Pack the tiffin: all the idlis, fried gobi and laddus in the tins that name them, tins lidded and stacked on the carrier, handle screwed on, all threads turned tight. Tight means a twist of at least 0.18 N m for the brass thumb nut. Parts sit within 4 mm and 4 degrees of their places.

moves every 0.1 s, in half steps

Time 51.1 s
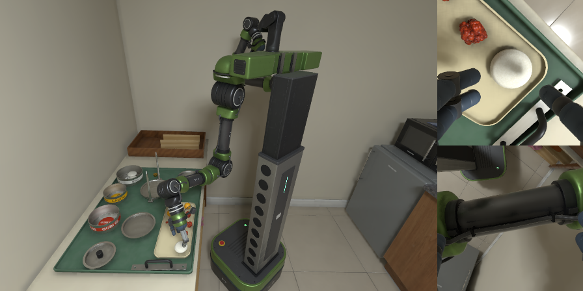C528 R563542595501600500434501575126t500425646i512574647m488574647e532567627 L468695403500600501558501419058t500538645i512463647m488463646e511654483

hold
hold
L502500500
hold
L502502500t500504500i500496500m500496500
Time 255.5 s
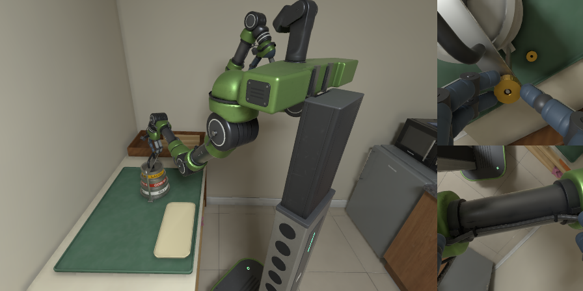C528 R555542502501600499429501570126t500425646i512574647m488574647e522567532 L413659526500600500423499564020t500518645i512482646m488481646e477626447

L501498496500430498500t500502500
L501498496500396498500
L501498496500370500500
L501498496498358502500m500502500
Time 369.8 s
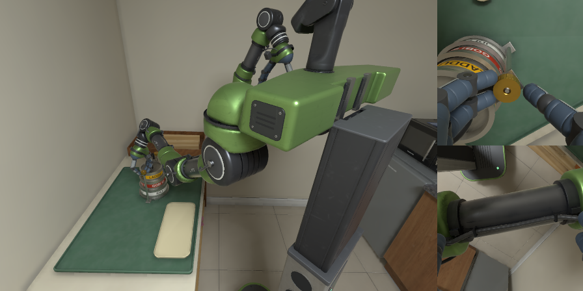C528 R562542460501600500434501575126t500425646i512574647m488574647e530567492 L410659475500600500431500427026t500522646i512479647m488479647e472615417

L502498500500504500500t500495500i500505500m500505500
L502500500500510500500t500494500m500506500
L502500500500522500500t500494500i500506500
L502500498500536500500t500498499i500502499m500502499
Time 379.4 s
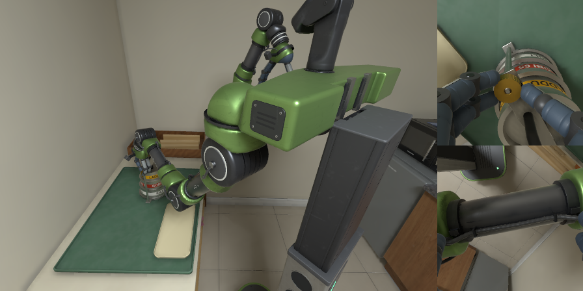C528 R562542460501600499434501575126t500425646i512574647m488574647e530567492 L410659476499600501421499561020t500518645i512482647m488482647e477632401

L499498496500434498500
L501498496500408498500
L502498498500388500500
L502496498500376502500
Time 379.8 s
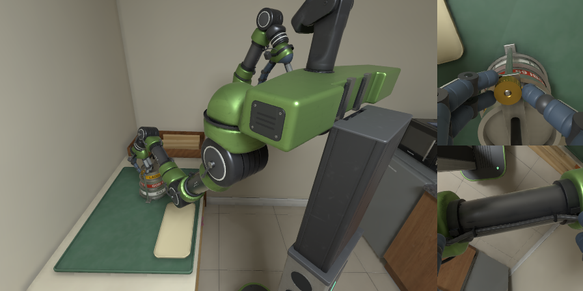C528 R561542460501600500434501575126t500425646i512574647m488574647e530567492 L410659475501600500403501526023t500520645i512480647m488480647e477630405

L502498498500372502500
L502496498500370502500
L502496498498370502500
L499496496498376500500
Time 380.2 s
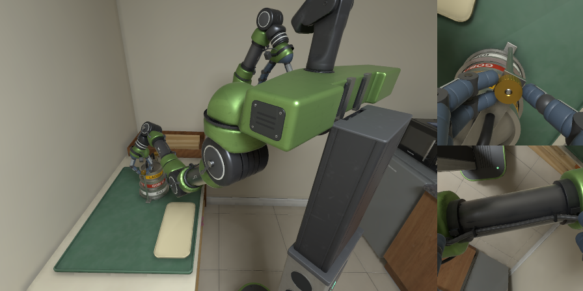C528 R562542460501600499434501575126t500425646i512574647m488574647e530567492 L410659475501600501408501461023t500520645i512480647m488480647e475622412

L499496496498408500500
hold
hold
hold
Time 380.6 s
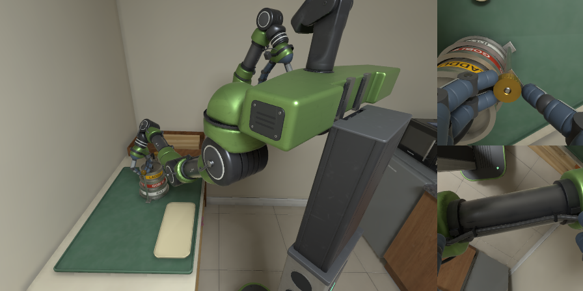C528 R561542460501600499434501575126t500425646i512574647m488574647e530567492 L410659475500600500430501428023t500520645i512480647m488480647e472615417

hold
L502498498
Lt500497501i500504500m500504500
L502498498500504502500t500496501i500505500m500505500
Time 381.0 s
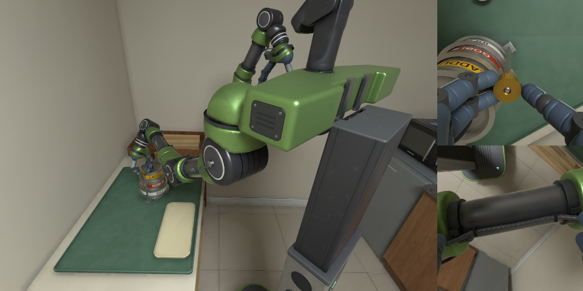C528 R562542460501600499434501575126t500425646i512574647m488574647e530567492 L410659475500600500431501428021t500519646i512480647m488481647e472615417

L504498497500508502500t500496500i500501500m500505500
L504498497500520502500t500498499i500502499m500502499
L502498498500536500500t500495498i500504498m500504498
L502500498500564500500t500492497i500507498m500506498
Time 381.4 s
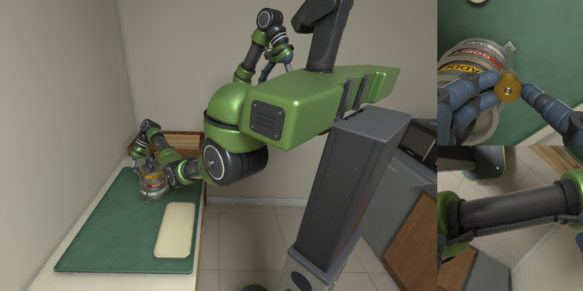C528 R561542460501600499434501575126t500425646i512574647m488574647e530567492 L410659475500600500423500436019t500518646i512481647m488482647e473617416

L502498500500592500500t500491497i500508498m500507498
L502498500500612500500
L502498500500622502500t500491497
L502498500500626502500
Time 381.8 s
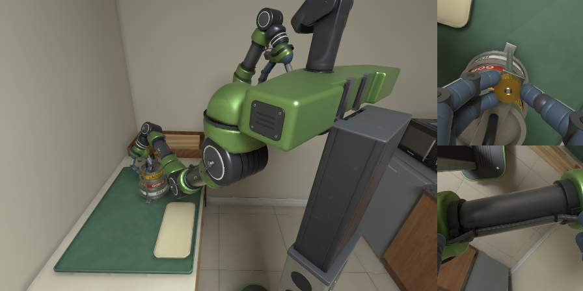C528 R561542460501600499434501575126t500425646i512574647m488574647e530567492 L410659476501600500401501486018t500518645i512482647m488483647e476624410

L502498498500628502500
L502498498500628502500
L502498500500624502500
L502498498502592502500
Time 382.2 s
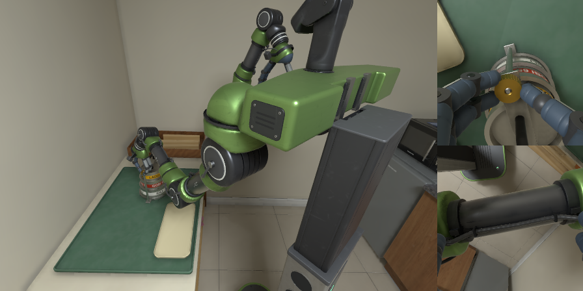C528 R561542460501600499434501575126t500425646i512574647m488574647e530567492 L410659476500600499410501543018t500518646i512482647m488483647e477630404

L502496498502556502500
hold
hold
L502498498
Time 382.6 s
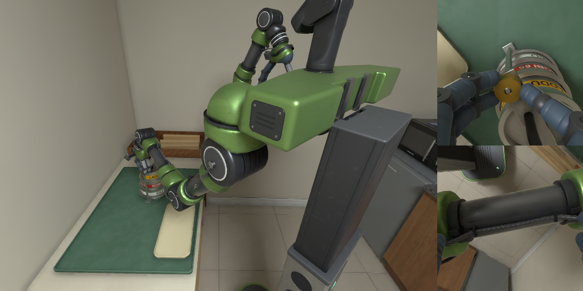C528 R562542460501600499434501575126t500425646i512574647m488574647e530567492 L410659476500600500423500563018t500518645i512482647m488483647e477632401

hold
Lt500493497i500505498m500505498
L502498498500496500500t500498499i500502499m500502499
L502498498500490500500t500501500i500499500m500499500
L502498498500480500500t500502500i500498500m500498500
L502498498500464500500t500503500i500497500m500497500
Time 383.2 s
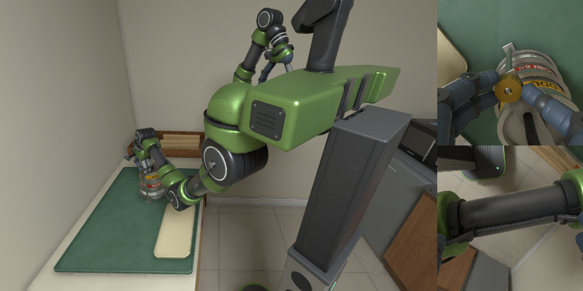C528 R562542460501600499434501575126t500425646i512574647m488574647e530567492 L410659476500600500420500560021t500519646i512481647m488482647e477632402

L501498496500436500500t500502500
L501498496500408500500i500499500
L502498498500388500500
L502496498500378502500
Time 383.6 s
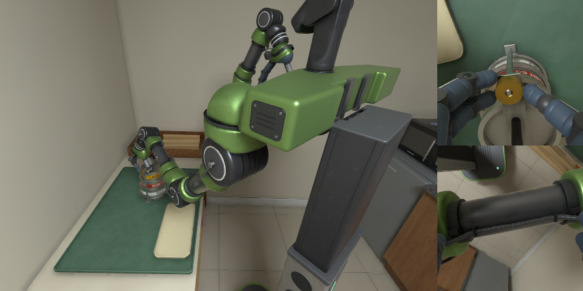C528 R561542460501600500434501575126t500425646i512574647m488574647e530567492 L410659475501600500403501525025t500521646i512479647m488479647e477630405

L500498498500372502500
L500496498500372502500
L500496498500370502500
L501496496500376502500
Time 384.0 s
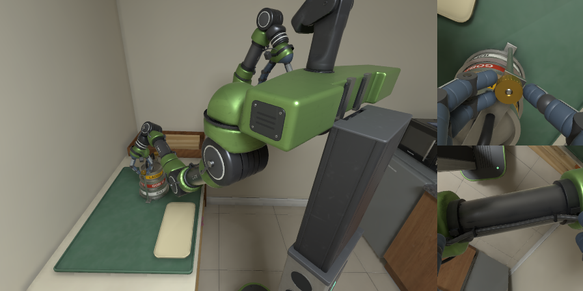C528 R562542460501600499434501575126t500425646i512574647m488574647e530567492 L410659475501600501408501460025t500521646i512479647m488479647e475622412

L501496496498408502500
L501496496498444502500
hold
hold
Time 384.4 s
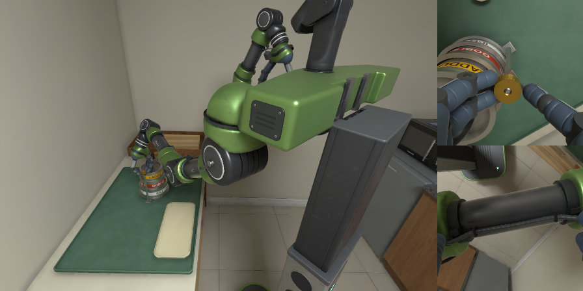C528 R561542460501600499434501575126t500425646i512574647m488574647e530567492 L410659475500600500430500429025t500521646i512479647m488479647e472616417

hold
hold
L500498498500504500500t500496500i500504500m500505500
L500498498500510498500t500495500i500505500
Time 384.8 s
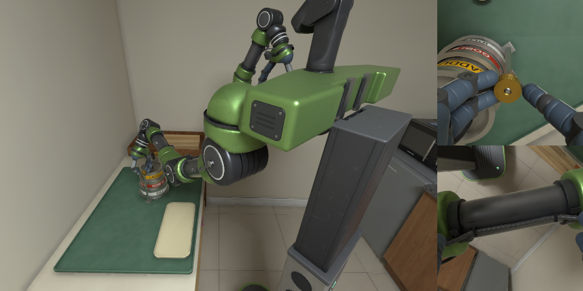C528 R562542460501600500434501575126t500425646i512574647m488574647e530567492 L410659475500600500431500427022t500520646i512480647m488481647e472615417

L500498498500522498500t500495500i500505500m500505500
L500498498500536500500t500499499i500501499m500502499
L502500498502564500500t500496498i500504498m500504498
L502500500502592500500t500493497i500507498m500506498
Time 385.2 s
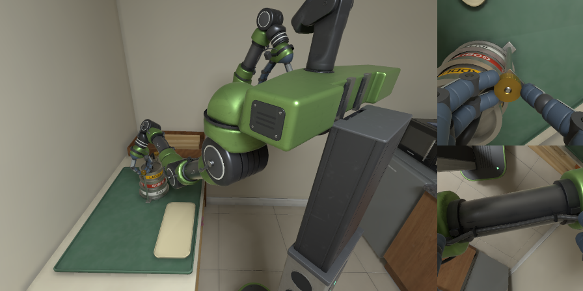C528 R562542460501600499434501575126t500425646i512574647m488574647e530567492 L410659475500600500418500443020t500519645i512481647m488482647e473618416

L502500500502614500500t500491497i500508498m500507498
L502498498500624502500t500492497i500506498m500505498
L502498498500628502500t500491497i500506498m500505498
L502498498500628502500
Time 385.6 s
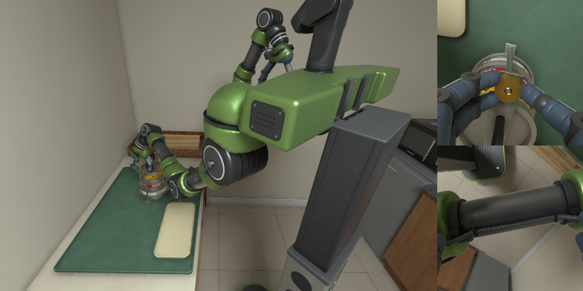C528 R561542460501600499434501575126t500425646i512574647m488574647e530567492 L410659476501600500400501495018t500518645i512482646m488483646e476626409

L502498498500630502500
L502498498502624502500
L502496498502592502500
L500496498502556502500
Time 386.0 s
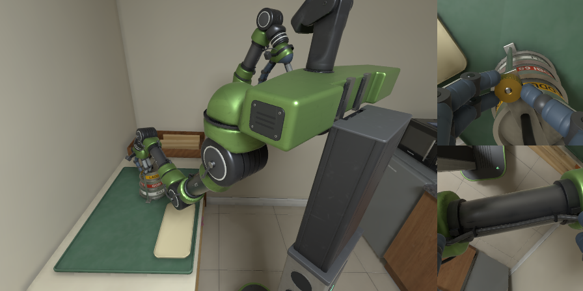C528 R561542460501600499434501575126t500425646i512574647m488574647e530567492 L410659476500600499419500558018t500518645i512482646m488483646e477631402

hold
hold
hold
hold
L501498496502496500500t500494498i500505498m500505499
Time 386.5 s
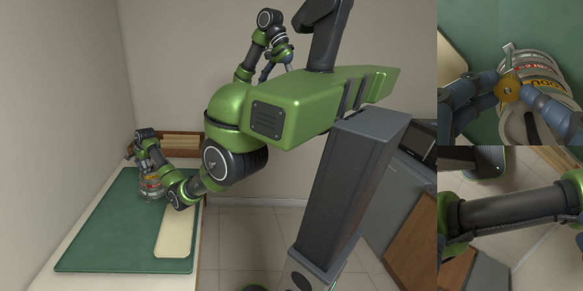C528 R562542460501600499434501575126t500425646i512574647m488574647e530567492 L410659476500600500423500564018t500518645i512482647m488483646e476632402

L501498496500490500500t500498500i500502500m500502500
L501498496500478500500t500501500i500499500m500499500
L501498496500464500500t500502500i500498500m500498500
L501498496500436498500
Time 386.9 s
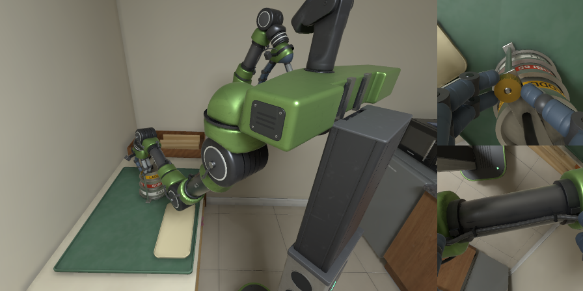C528 R562542460501600499434501575126t500425646i512574647m488574647e530567492 L410659476500600500418500557022t500520645i512481647m488481647e477631402

L501498496500408498500
L502498498500386500500
L502498498500376502500
L502498498498372502500
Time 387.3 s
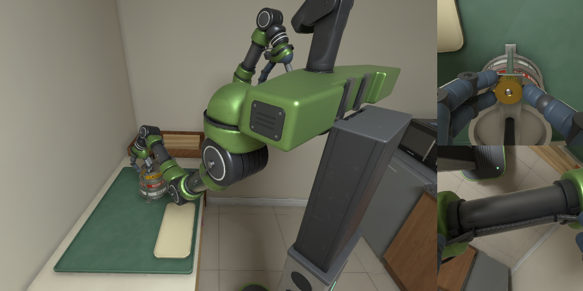C528 R561542460501600500434501575126t500425646i512574647m488574647e530567492 L410659475501600500400501510024t500520645i512480647m488480647e477628407

L500496498498372502500
L500496498498372502500
L499496496498378502500
L501496496498408502500
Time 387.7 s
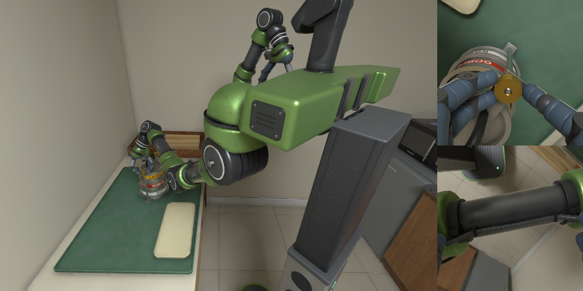C528 R561542460501600499434501575126t500425646i512574647m488574647e530567492 L410659475501600500415501447023t500520645i512480647m488480647e474619414

L501496496498444502500
Lt500501500
hold
hold
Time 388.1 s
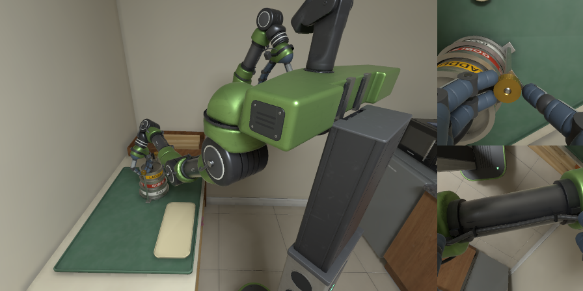C528 R562542460501600499434501575126t500425646i512574647m488574647e530567492 L410659475500600500431500428024t500521645i512480647m488480647e472615417

hold
L502498498502504500500t500496500i500504500m500505500
L502498498502510500500i500505500
L502498498502520500500t500495500i500505500m500502500
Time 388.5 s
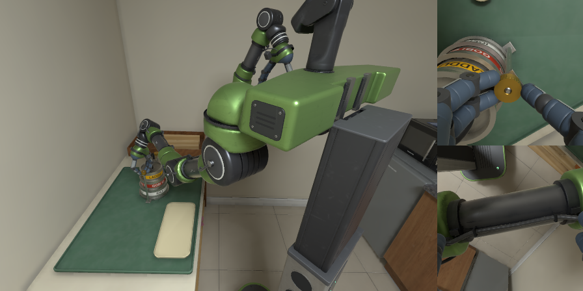C528 R562542460501600499434501575126t500425646i512574647m488574647e530567492 L410659475500600500429500429020t500519646i512482647m488481647e472615417

L500498498502536500500t500499499i500501499m500502499
L500500498500564500500t500496498i500503498m500505498
L500500498500592500500t500493497i500506497m500507497
L502498500500612500500t500495498i500505498m500505498
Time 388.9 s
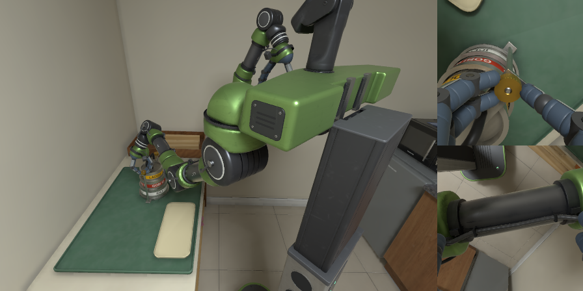C528 R562542460501600499434501575126t500425646i512574647m488574647e530567492 L410659476501600500410501456019t500518645i512482646m488483646e474620414

L502498498500622502500i500505499
L502498498502626502500t500495499
L502498498502628502500t500493498i500505499m500505499
L502498498502630502500
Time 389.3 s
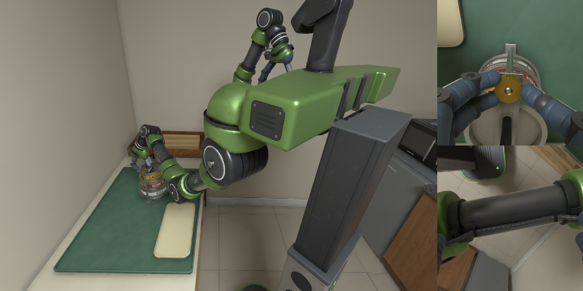C528 R562542460501600499434501575126t500425646i512574647m488574647e530567492 L410659476501600500402501520019t500518645i512483646m488483646e477628407

L502498500503624504500t500492497i500506498m500506498
L500496498503592504500
hold
hold
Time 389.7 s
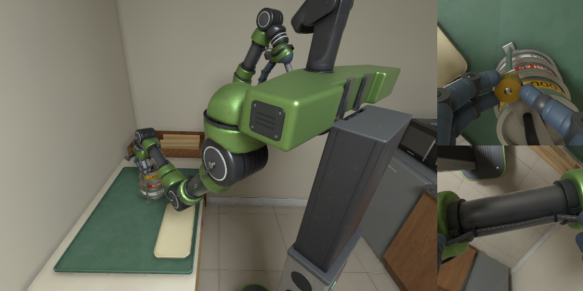C528 R562542460501600499434501575126t500425646i512574647m488574647e530567492 L410659476500600500421500562018t500518645i512483646m488483646e477632402

hold
hold
hold
L502498498500496498500t500495499i500505499m500505499
L502498498500492498500t500498500i500502500m500502500
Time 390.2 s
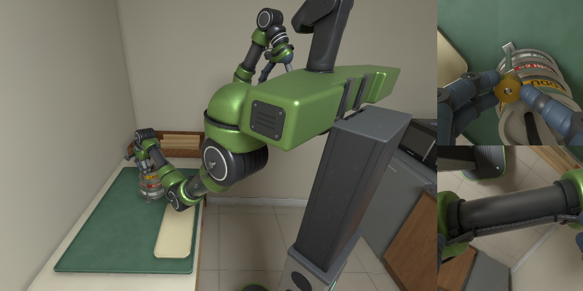C528 R562542460501600499434501575126t500425646i512574647m488574647e530567492 L410659476500600501423499563018t500518645i512483646m488483646e476632401

L502498498500480498500t500501500i500499500m500499500
L500498498500464500500t500502500i500498500m500498500
L501498496500436500500
L501498496500408500500
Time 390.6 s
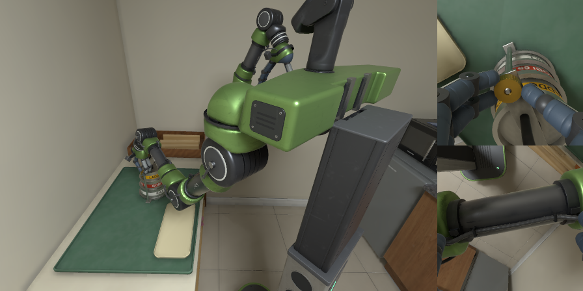C528 R561542460501600500434501575126t500425646i512574647m488574647e530567492 L410659476501600501414500551023t500520645i512481647m488480647e477631402

L501498496500386500500
L502498498500376500500
L500498498498372500500
L500496498498372500500
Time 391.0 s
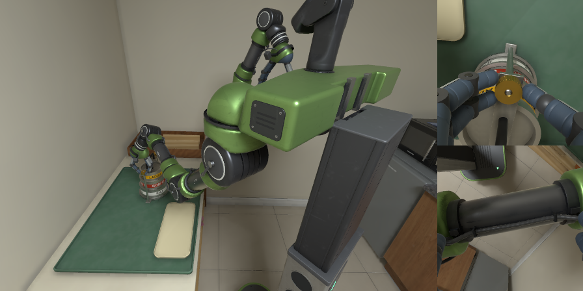C528 R561542460501600500434501575126t500425646i512574647m488574647e530567492 L410659475501600501400501501023t500521645i512480647m488480647e476627408

L502496498498370502500
L501496496498376502500
L501496496498408502500
hold
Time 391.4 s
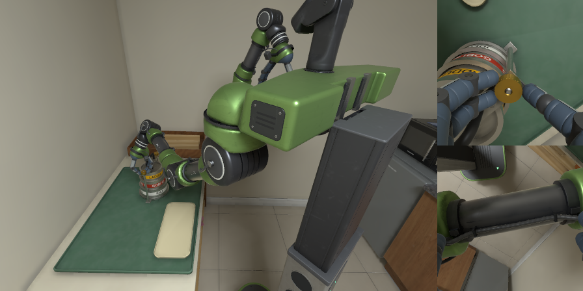C528 R561542460501600499434501575126t500425646i512574647m488574647e530567492 L410659475501600501424501435023t500521645i512480647m488480647e473617416

hold
L501498496500492500500
hold
L502498498
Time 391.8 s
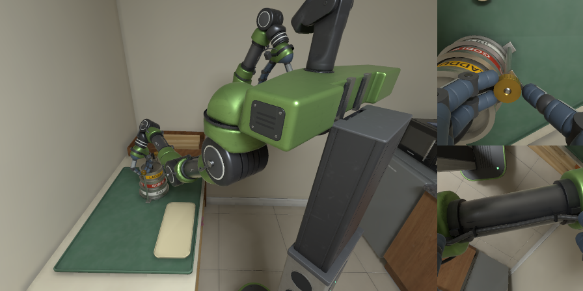C528 R562542460501600500434501575126t500425646i512574647m488574647e530567492 L410659475500600501431501428023t500520645i512480647m488480647e472615417

hold
Lt500497501i500505500
L502498498500504500500t500496501
L502498500498508500500t500496500i500502500
L500498498498520500500t500498499i500502499m500502499
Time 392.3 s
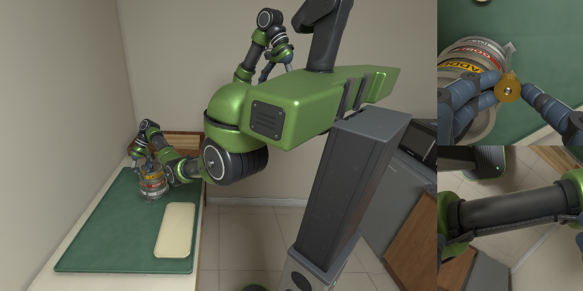C528 R562542460501600499434501575126t500425646i512574647m488574647e530567492 L410659475500600500430500429021t500518646i512481647m488480647e472616417

L500498500500536500500t500496498i500505498m500504499
L500500500500564500500t500493497i500508497m500507498
L502498500500592500500
L502498500500612500500t500494498i500507498m500504499
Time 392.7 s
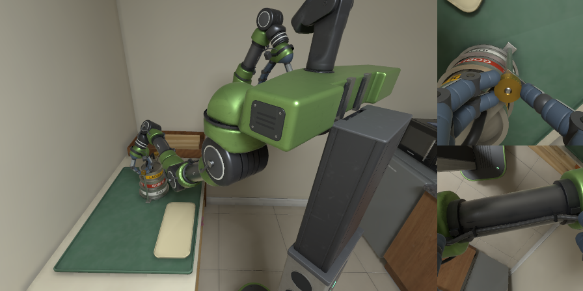C528 R562542460501600499434501575126t500425646i512574647m488574647e530567492 L410659475501600500410501456019t500518645i512482647m488482646e474620414

L502498500500622502500
L500498500502626502500i500506498m500503499
L502498500502628502500
L502498500502630502500
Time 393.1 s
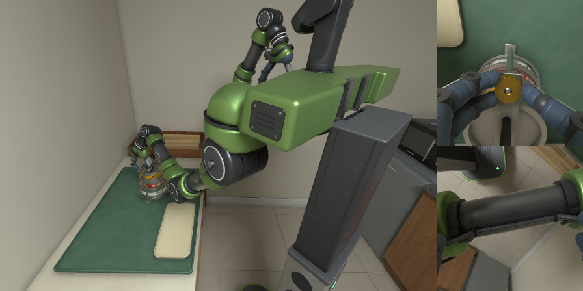C528 R561542460501600499434501575126t500425646i512574647m488574647e530567492 L410659476501600500402501519019t500518645i512482647m488482646e477628407

L502498500502624502500
L500496500502592502500
Li500505499
hold
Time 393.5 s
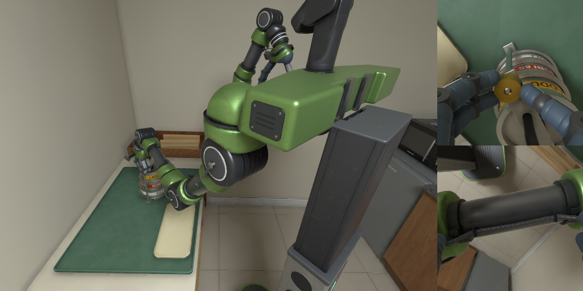C528 R561542460501600499434501575126t500425646i512574647m488574647e530567492 L410659476500600500421500562019t500518645i512482647m488482646e476631402

L502498498
L502498498i500507498
hold
Lt500496498i500505498m500503499
L502498498500496500500t500499500i500502500m500501500
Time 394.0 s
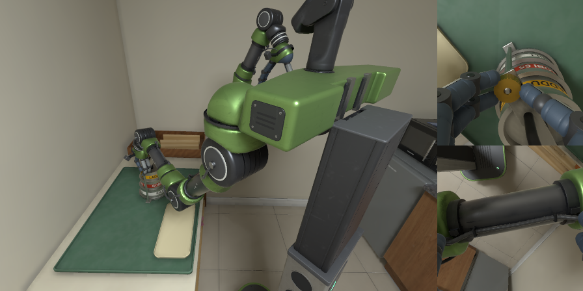C528 R561542460501600499434501575126t500425646i512574647m488574647e530567492 L410659476500600500422500563019t500518645i512482647m488482646e476632402

L502498498500492500500t500501500i500499500m500499500
L502498498500480500500t500502500i500497500m500498500
L502498498500466500500t500502500m500498500
L502498498500436500500m500498500
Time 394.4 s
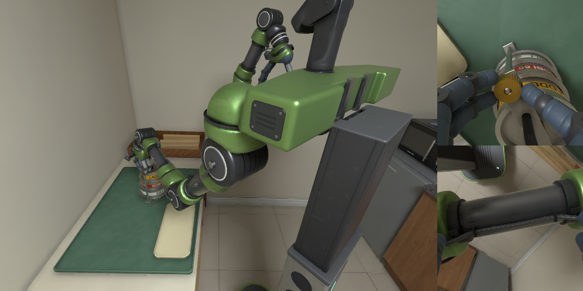C528 R562542460501600499434501575126t500425646i512574647m488574647e530567492 L410659476500600500419500559022t500520645i512480647m488480646e476631402

L501498496500408500500m500499500
L501498496498388500500t500501500m500501500
L502496498498376502500m500501500
L502498498498372502500
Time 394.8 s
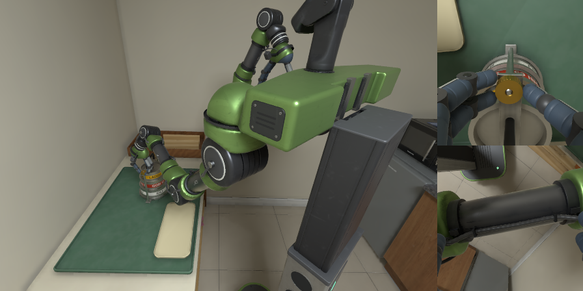C528 R561542460501600500434501575126t500425646i512574647m488574647e530567492 L410660475502600500400502510025t500521646i512479647m488480647e477628407

L500496498498370502500
L500496498498372502500
L499496496498378502500
L501496496499408504500
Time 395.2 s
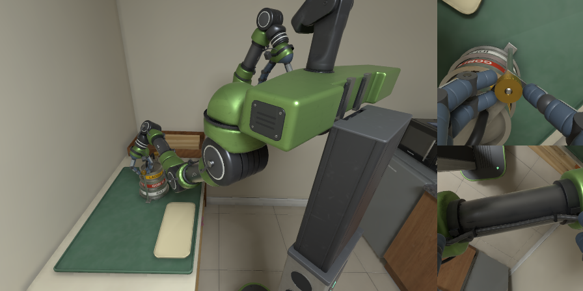C528 R562542460501600500434501575126t500425646i512574647m488574647e530567492 L410659475501600500416501446025t500521646i512479647m488480647e473619415

L501496496m500499500
hold
L502496498500492500500i500501500
hold
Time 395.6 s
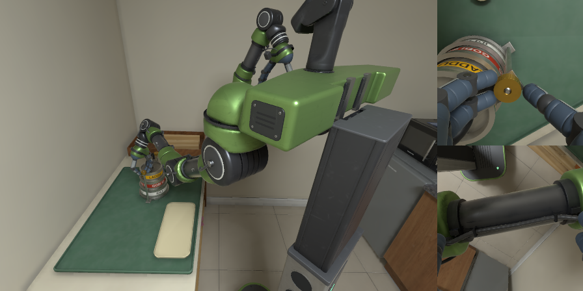C528 R562542460501600499434501575126t500425646i512574647m488574647e530567492 L410659475500600500431500428025t500521646i512479647m488479647e472615417

L502498498
Lt500496500i500505500m500504500
L502500498500504500500t500495500i500506500m500505500
L502500498502508500500t500495500m500505500
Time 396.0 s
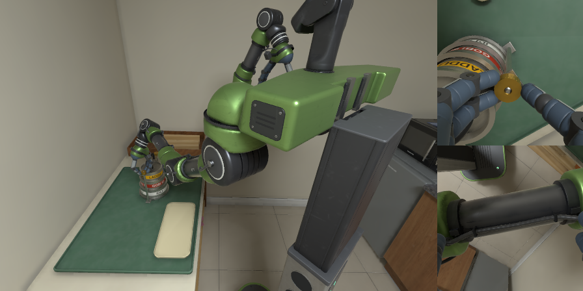C528 R562542460501600499434501575126t500425646i512574647m488574647e530567492 L410659475500600500431500428021t500519646i512481647m488481647e472615417

L501500496502520500500t500499500i500502499m500501500
L499500496502536500500t500496498i500504498m500502499
L500500498500564500500t500492497i500507497m500505498
L500500498500592500500t500492497
